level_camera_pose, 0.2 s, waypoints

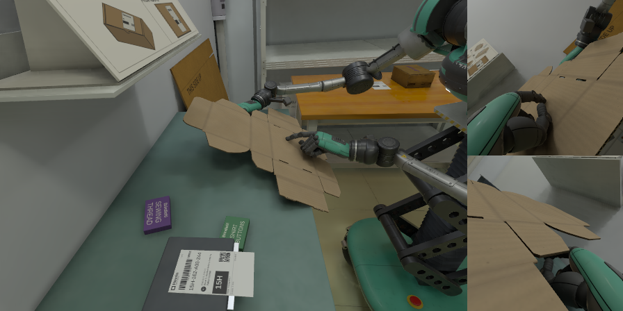R -11 412 798, -43 80 -43, -56 -60 -57, 0, tips 33 78 95, 29 110 122, 5 40 64, -10 37 58, -22 37 54. L 173 420 635, -73 66 18, 58 73 -36, 0, tips 33 -77 95, 29 -111 121, 5 -40 64, -10 -37 59, -22 -38 55. Base. Camera 1201, -4 54 84, 100 7 0
R497603449457580457444440443000t500500500i500500500m500500500r500500500l500500500 L543605409427566518558573464000t500500500i500500500m500500500r500500500l500500500 B500500500

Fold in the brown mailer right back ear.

R497603448457579457445439443000m500500501l501499501 L543607408428567517558572463000t500507507i500502501
